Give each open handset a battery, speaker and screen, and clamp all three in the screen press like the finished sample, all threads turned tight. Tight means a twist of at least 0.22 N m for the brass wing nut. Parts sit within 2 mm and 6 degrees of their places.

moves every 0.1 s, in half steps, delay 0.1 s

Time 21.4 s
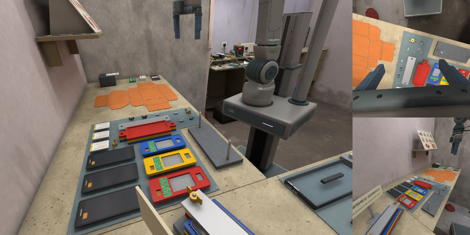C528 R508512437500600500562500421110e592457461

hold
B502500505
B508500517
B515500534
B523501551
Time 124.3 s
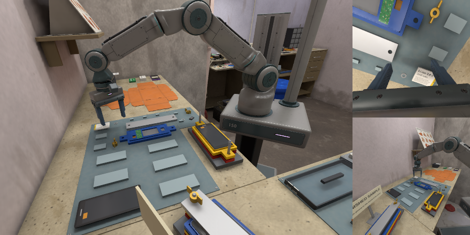C528 R429582402501600500425501434078e513495417

R435514516500556503500
R452516513500542503500
R472516509500526500500
R486514505500512500500
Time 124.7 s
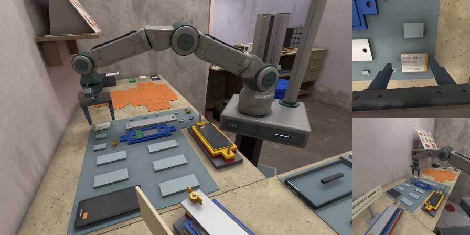C528 R417585405500600500406500465078e503510417

R496508501
hold
hold
hold
R500510500498500501496
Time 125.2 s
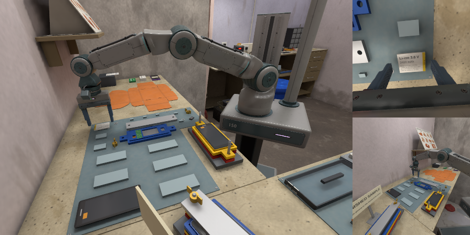C528 R416587405500600500405500468078e502513417

R498522501
R498524501
R500516500
hold
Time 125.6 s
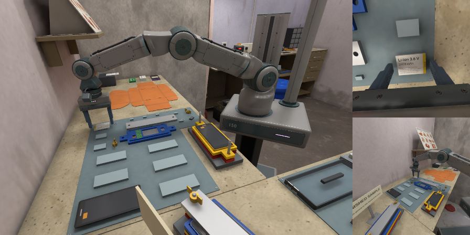C528 R416590405500600499405500468074e501514417

hold
hold
R500498500500500500480
hold
R500500500
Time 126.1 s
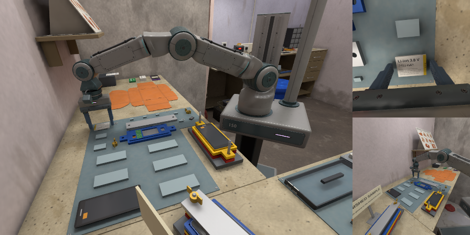C528 R416591405500600499405500468066e501514417

hold
hold
R500500500500500500494
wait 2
R503490500
R510478497
R537468490
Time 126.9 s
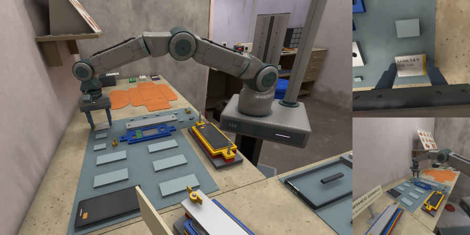C528 R416590405500600499405500468059e501514417

R569466482
R604470476
R625478470
R638488468e593396489
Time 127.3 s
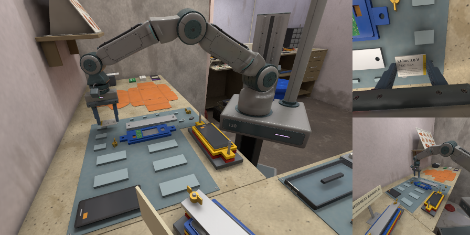C528 R428584402499600499405499468059e511498414

R640496467e590412494
R629504470e579432496
R611512476e566452496
R585516480e545468497
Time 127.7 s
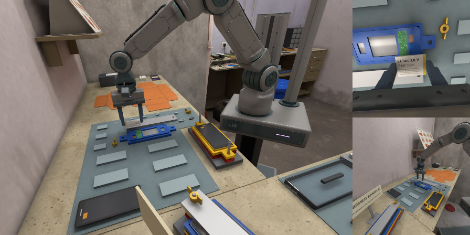C528 R455583395499600499405499468059e529480412

R561518485
R536518491
R518516497
R504510499
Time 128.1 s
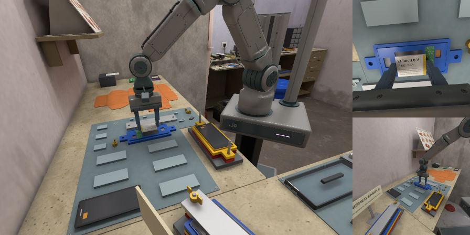C528 R468586392500600499405500468059e536475411

R502504499
hold
hold
hold
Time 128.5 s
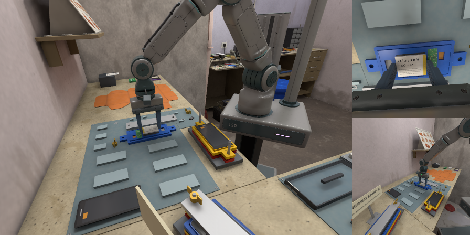C528 R469588392500600499405500468059e536475411

R498506501
R500512500
R500514500
R499510498
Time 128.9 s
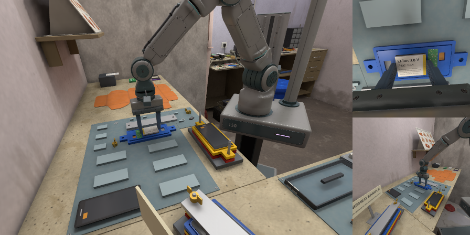C528 R469589392500600499405500468059e535475411

R500506500
R500502500
hold
hold
R500500500500502500510
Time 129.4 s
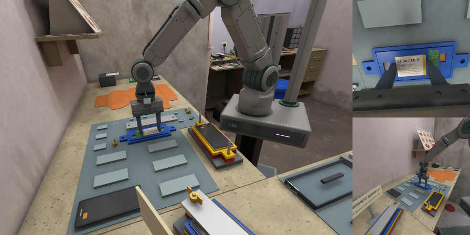C528 R469590392500600499405500468059e535476410

R500500500500502500507
R500500500500500500500
hold
hold
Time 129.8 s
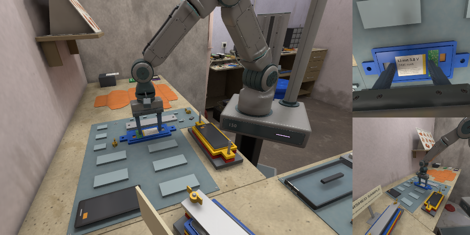C528 R469590392500600499405500468066e535476410

hold
R503490500
R509480506500496500500
R530470520500486500500
R554470540500476500500
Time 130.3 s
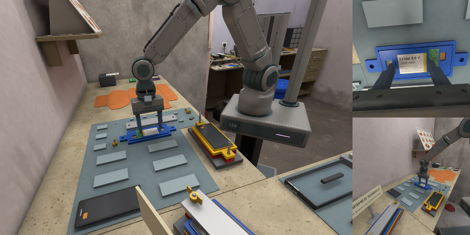C528 R470588392500600499406500466066e536475411

R581474557500466500500
R600484568500456500500
R609492574500452500500
R608498577502452499500
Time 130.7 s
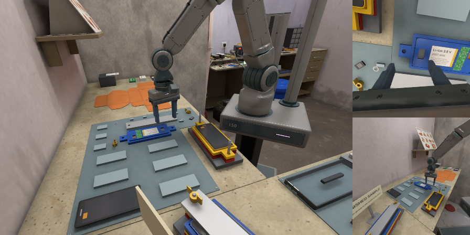C528 R487583404500600499417499443066e548466420

R600506568502456499500
R585514559502462499500
R566518546502472499500
R548520534502480499500
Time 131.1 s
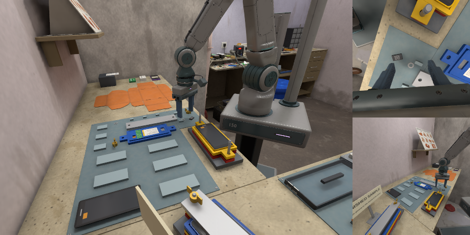C528 R506585417500600500437499422066e562460429

R527518520500488500500
R513514508500494500500
R504508502
hold
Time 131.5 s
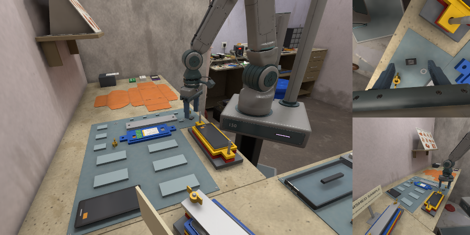C528 R511588421499600500444499417066e564459431

hold
hold
R500512500500500500470
R500522500
R500524500
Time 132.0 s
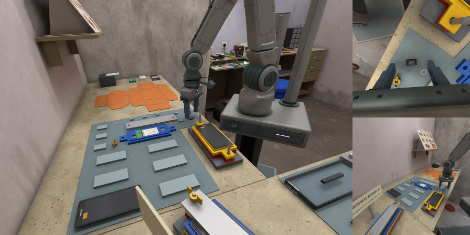C528 R511589421500600500443500417049e563459430

R500514500
R500506500
hold
hold
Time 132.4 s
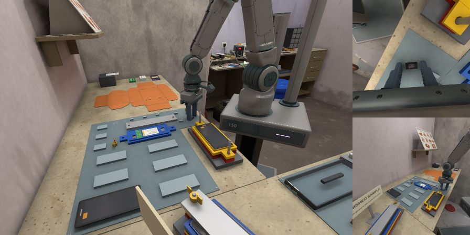C528 R511593421500600500444500417036e560460429

hold
R500500500500500500483
hold
hold
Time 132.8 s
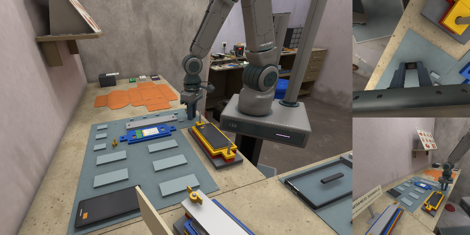C528 R511593421500600500444500417023e559460429

hold
R500500500500500500495
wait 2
R497488500500498500500
R494476495500494500500
R473466477500478500500
R449462458500456500500
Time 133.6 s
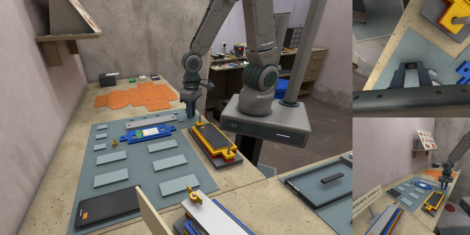C528 R510590420500600500446500416023e561460430

R420466435500432500500
R405476421500418500500
R404492419500416500500
R414502430500426500500
